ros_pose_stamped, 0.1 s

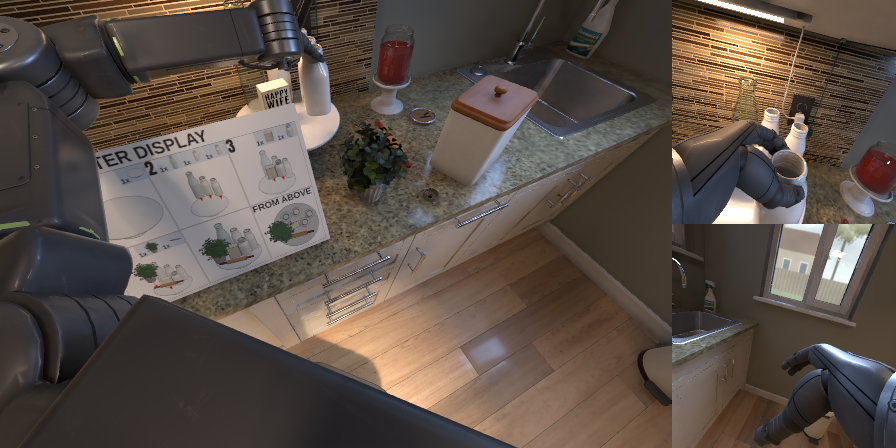R 497 -585 204, 51 17 -84, 63 -74 23, 74, tips 12 -4 105, 20 82 105, 5 83 105, -8 34 55, -18 32 50. L 677 282 283, 72 -34 -61, -43 -90 0, 37, tips 12 -13 104, 19 -62 105, 5 -64 105, -9 -36 47, -18 -36 43. Base. Head 20 55. Camera 121 24 530, 53 19 -82, 34 -94 0
right_pose: {position: {x: 0.4966, y: -0.5851, z: 0.2043}, orientation: {x: 0.891, y: 0.358, z: 0.278, w: 0.018}}
right_gripper: {position: 0.0739}
right_thumb: {thumb_x: 0.0123, thumb_y: -0.0041, thumb_z: 0.1046}
right_index: {index_x: 0.0197, index_y: 0.0824, index_z: 0.1054}
right_middle: {middle_x: 0.0051, middle_y: 0.0825, middle_z: 0.1052}
right_ring: {ring_x: -0.0081, ring_y: 0.0340, ring_z: 0.0555}
right_little: {little_x: -0.0181, little_y: 0.0324, little_z: 0.0504}
left_pose: {position: {x: 0.6774, y: 0.2819, z: 0.2831}, orientation: {x: 0.874, y: -0.200, z: 0.433, w: 0.097}}
left_gripper: {position: 0.0374}
left_thumb: {thumb_x: 0.0121, thumb_y: -0.0131, thumb_z: 0.1045}
left_index: {index_x: 0.0195, index_y: -0.0624, index_z: 0.1052}
left_middle: {middle_x: 0.0047, middle_y: -0.0638, middle_z: 0.1052}
left_ring: {ring_x: -0.0087, ring_y: -0.0361, ring_z: 0.0471}
left_little: {little_x: -0.0183, little_y: -0.0355, little_z: 0.0428}
base: {forward: 0.0000, left: 0.0000, turn_left: 0.000}
head: {pan: 0.349, tilt: 0.967}

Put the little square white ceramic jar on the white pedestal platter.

right_pose: {position: {x: 0.4963, y: -0.5852, z: 0.2043}, orientation: {x: 0.891, y: 0.358, z: 0.278, w: 0.017}}
right_thumb: {thumb_x: 0.0122, thumb_y: -0.0039, thumb_z: 0.1046}
right_index: {index_x: 0.0195, index_y: 0.0823, index_z: 0.1054}
right_middle: {middle_x: 0.0049, middle_y: 0.0827, middle_z: 0.1051}
right_ring: {ring_x: -0.0081, ring_y: 0.0340, ring_z: 0.0552}
right_little: {little_x: -0.0180, little_y: 0.0329, little_z: 0.0498}
left_pose: {position: {x: 0.7211, y: 0.2938, z: 0.2674}, orientation: {x: 0.869, y: -0.207, z: 0.437, w: 0.101}}
left_gripper: {position: 0.0226}
left_thumb: {thumb_x: 0.0141, thumb_y: -0.0341, thumb_z: 0.0998}
left_index: {index_x: 0.0189, index_y: -0.0543, index_z: 0.1038}
left_middle: {middle_x: 0.0045, middle_y: -0.0512, middle_z: 0.1014}
left_ring: {ring_x: -0.0090, ring_y: -0.0356, ring_z: 0.0468}
left_little: {little_x: -0.0180, little_y: -0.0355, little_z: 0.0428}
